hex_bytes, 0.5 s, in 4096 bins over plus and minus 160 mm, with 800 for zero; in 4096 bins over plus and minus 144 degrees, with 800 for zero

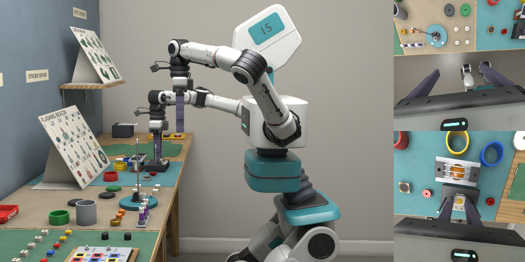R -165 428 1984, 0 100 -1, 10 0 99, 33. L -58 233 1604, 0 100 0, -5 0 100, 128. Base. Camera 476, 0 15 99, 100 0 0

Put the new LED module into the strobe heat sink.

7FE8008068008008009FE800800800800800800000800800800
